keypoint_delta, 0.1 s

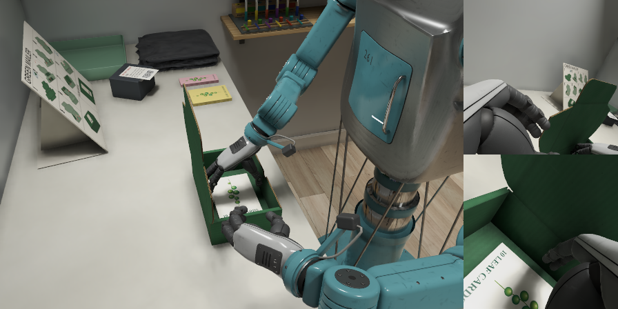R -4 677 723, -1 100 -1, -97 -1 -24, 96, tips 15 -17 120, 21 111 122, 4 111 123. L 35 500 465, 1 38 92, 100 8 -5, 31, tips 15 -24 124, 21 -69 125, 4 -70 125. Base. Camera 722, -1 62 78, 100 1 0

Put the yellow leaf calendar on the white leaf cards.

R499443510502499498500501504t500499500i500500500m500500499 L500500500505500500496500500t500500500i500500500m500500500 B500500500
